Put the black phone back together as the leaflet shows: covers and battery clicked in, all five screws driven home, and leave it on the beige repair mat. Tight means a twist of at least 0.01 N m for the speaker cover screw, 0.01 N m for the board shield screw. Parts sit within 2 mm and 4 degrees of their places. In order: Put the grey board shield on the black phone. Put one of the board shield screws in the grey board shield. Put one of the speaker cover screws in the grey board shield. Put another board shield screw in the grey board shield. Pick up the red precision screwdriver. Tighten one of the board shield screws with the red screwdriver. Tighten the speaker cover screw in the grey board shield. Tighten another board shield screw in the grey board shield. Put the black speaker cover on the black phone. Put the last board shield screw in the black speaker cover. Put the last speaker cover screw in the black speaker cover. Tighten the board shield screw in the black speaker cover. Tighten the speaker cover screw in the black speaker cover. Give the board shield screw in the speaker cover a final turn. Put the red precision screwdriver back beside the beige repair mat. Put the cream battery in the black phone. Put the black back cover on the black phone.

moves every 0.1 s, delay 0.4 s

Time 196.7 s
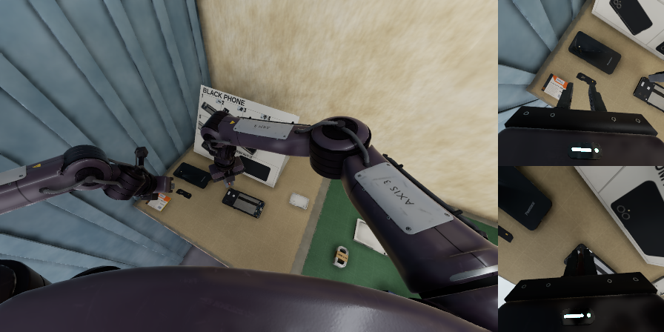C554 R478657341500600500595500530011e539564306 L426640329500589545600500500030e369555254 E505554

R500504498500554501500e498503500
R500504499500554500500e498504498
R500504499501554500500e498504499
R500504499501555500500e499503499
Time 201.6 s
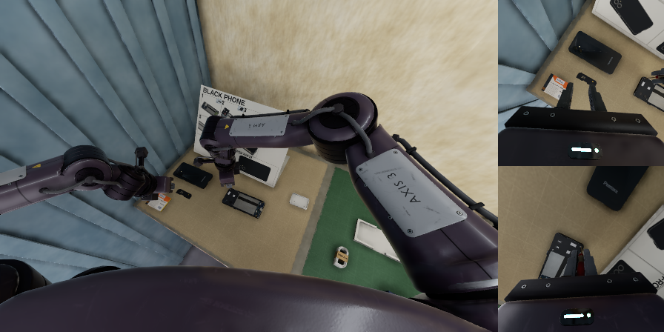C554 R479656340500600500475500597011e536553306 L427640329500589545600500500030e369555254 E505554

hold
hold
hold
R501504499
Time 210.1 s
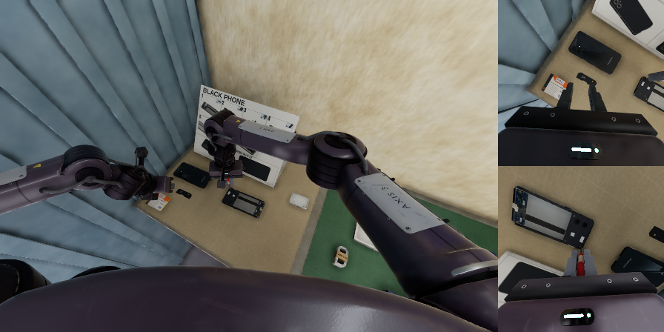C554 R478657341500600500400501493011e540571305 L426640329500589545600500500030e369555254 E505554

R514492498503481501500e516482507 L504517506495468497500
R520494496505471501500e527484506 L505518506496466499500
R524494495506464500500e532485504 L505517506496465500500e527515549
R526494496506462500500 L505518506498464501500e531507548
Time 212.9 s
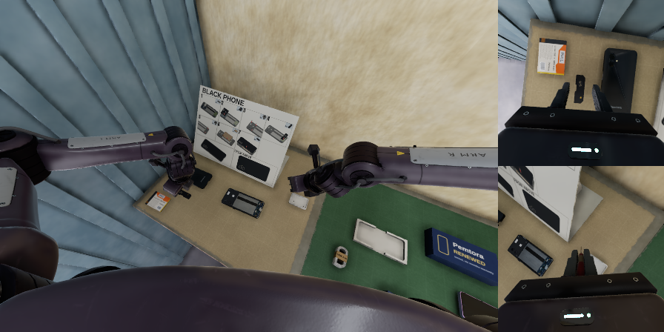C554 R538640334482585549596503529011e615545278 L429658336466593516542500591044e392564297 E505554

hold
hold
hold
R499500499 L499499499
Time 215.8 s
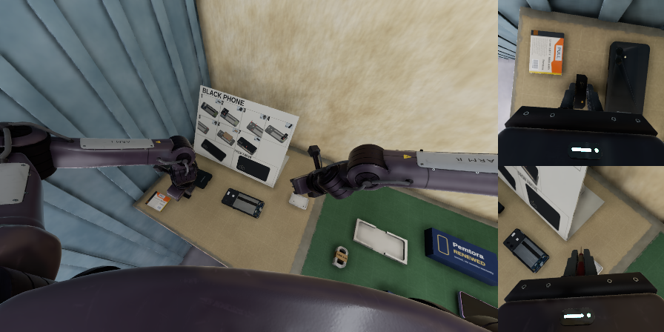C554 R539640334481585550594500535011e616546276 L429667336466593516543500590021e395562300 E505554

L536491491496520497500
L546498489496527497500
L551501488497530497500
L552501488498530497500e522500514
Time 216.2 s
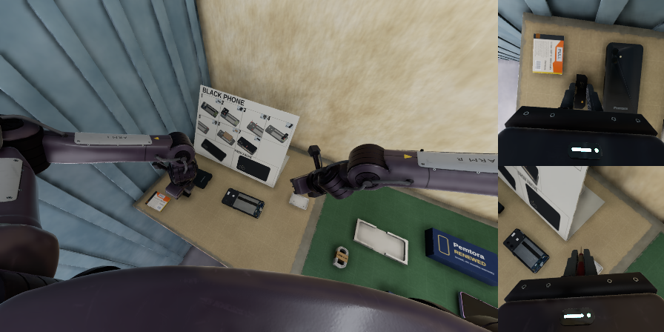C554 R539640334481585550594500535011e617546276 L431662336468593517546500589021e396558301 E505554

L551501488498530497500
L551501488499531498500
L551501487501531498500e523509510
L551500487502530498500
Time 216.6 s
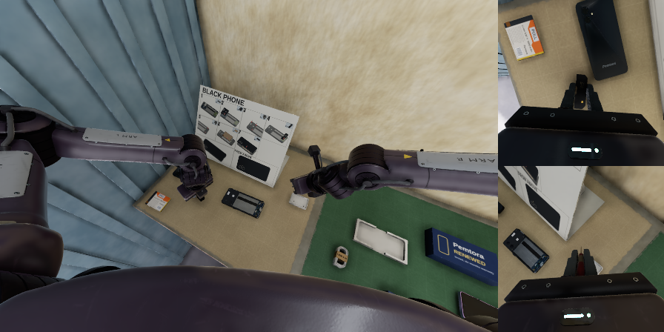C554 R539640334481585550594500535011e616546276 L447660332477595521572502569021e401557305 E505554

L551500488503530499500
L550500488504530499500
L543500489505526499500
L535500491504521499500
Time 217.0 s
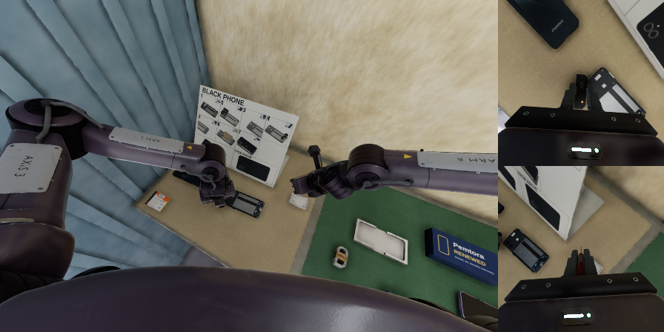C554 R539640334481585550594500535011e616546276 L473660327494596527597500523021e412559311 E505554

L525500493503515499500
L517499495503511499500
L511499497502507500500
L506500498501504500500e507497501
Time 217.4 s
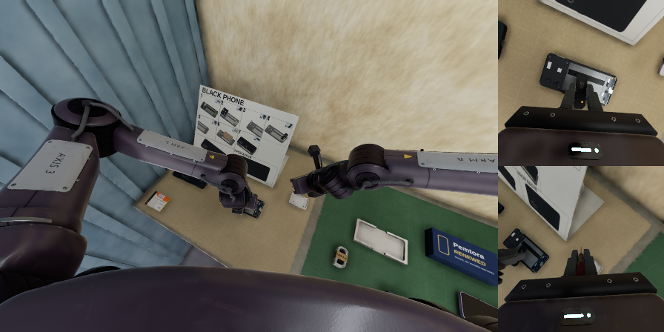C554 R539640334481585550594500535011e616546276 L492661322507595532598499483021e424561315 E505554

hold
hold
L499499499
hold
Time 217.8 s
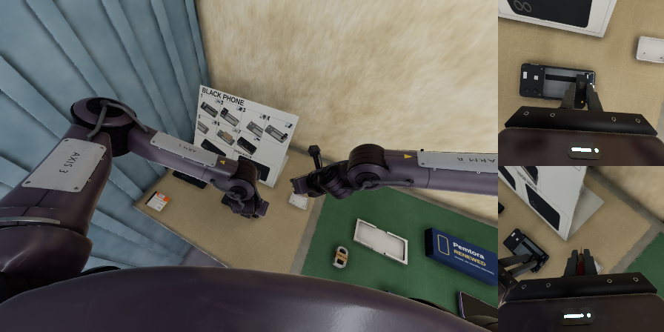C554 R539640334481585550594500535011e616546276 L503661320514593534592500461021e430561316 E505554

hold
hold
hold
hold
hold
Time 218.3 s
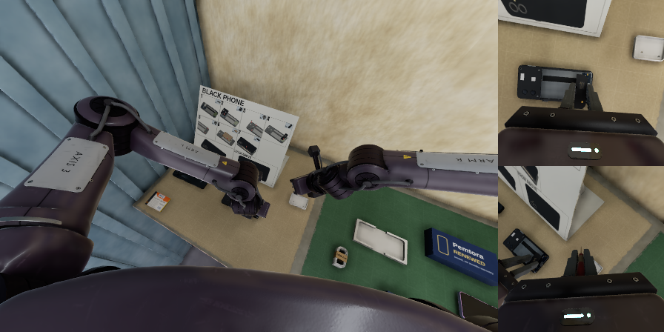C554 R539640334481585550594500535011e616546276 L504661320515593534591500460021e430561316 E505554

L498499499
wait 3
L505503501
L510507502
L508507501
L503505499
L500504499
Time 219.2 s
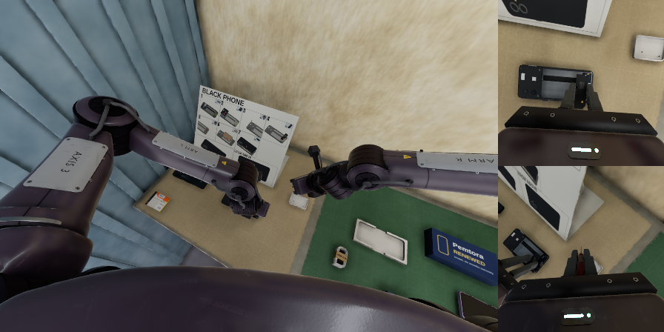C554 R539640334481585550594500535011e616546276 L504661320515593534591500460021e430561316 E505554

L499504499
hold
L500500499501500500505
hold
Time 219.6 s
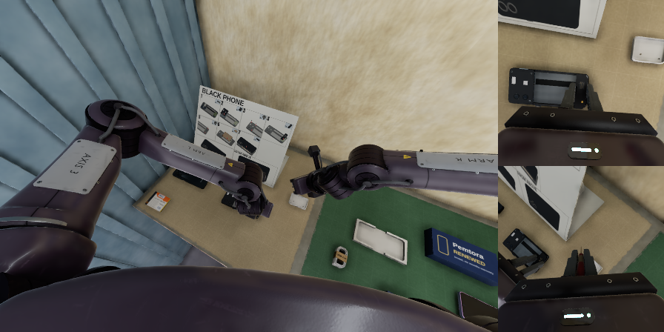C554 R539640334481585550594500535011e616546276 L507664321515593534591500460021e433563316 E505554

hold
hold
L499500499
hold
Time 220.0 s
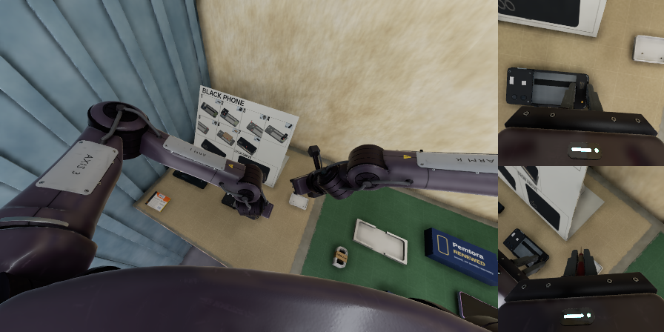C554 R539640334481585550594500535011e616546276 L508665321515593535591500460021e434564316 E505554

hold
hold
L499495499
L499492499500500500474
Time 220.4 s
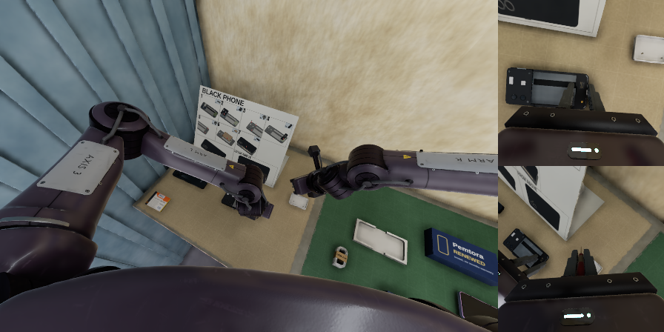C554 R539640334481585550594500535011e616546276 L507666321515593535591500460026e434564316 E505554

L499494499
hold
hold
hold
hold
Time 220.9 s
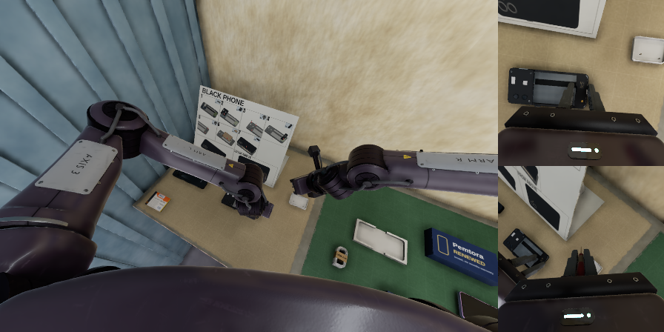C554 R539640334481585550594500535011e616546276 L507664321515593535591500460026e434563316 E505554

hold
L500502500
L500504500
L499504499
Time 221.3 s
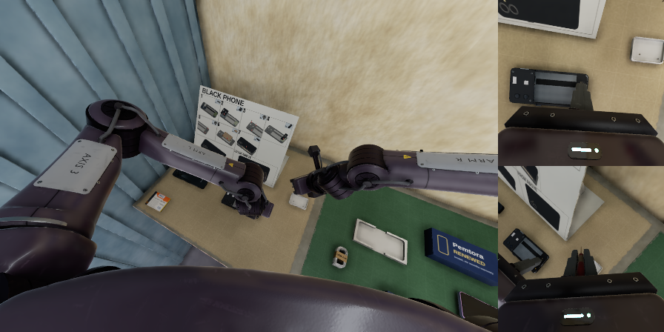C554 R539640334481585550594500535011e616546276 L507663321515593535591500460000e434563316 E505554

L499503499
L499504499
L499505499
L499506499
hold
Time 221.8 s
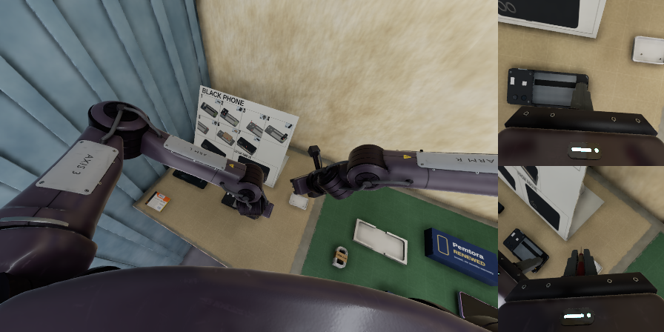C554 R539640334481585550594500535011e616546276 L507665321515593535592501460000e434564316 E505554

hold
L499499499
L498493498499500500514
L496487494500500499508
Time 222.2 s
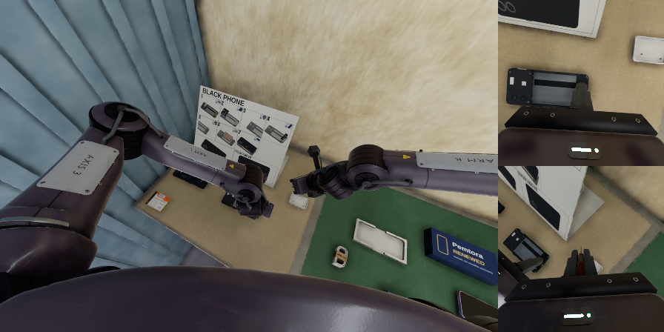C554 R539640335481585550594500535011e616546277 L508665322515592535591500460000e434564317 E505554

L494484489
L494486489500500500500
L495490492
L497495495
L498497497
